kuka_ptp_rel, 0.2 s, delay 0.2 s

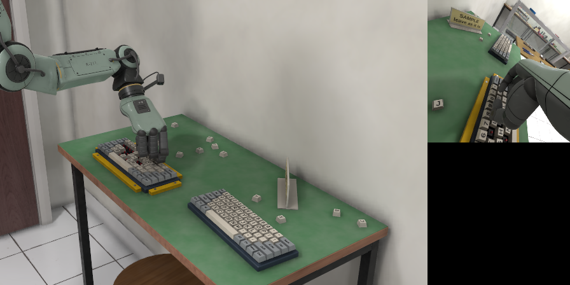R joints -50 11 74 -37 -101 114, 446 234 37, 4 -4 -100, 42 -91 5, 9, tips 22 36 129, 24 77 131, 8 52 85, -13 48 79. Torso joints 786. Base. Camera 506 -1043 650, 6 91 -41, 100 -7 1

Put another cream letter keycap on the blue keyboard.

PTP_REL {A1 -0.37, A2 -0.84, A3 1.13, A4 -0.59, A5 5.52, A6 -4.53}
GRIP(10.9)
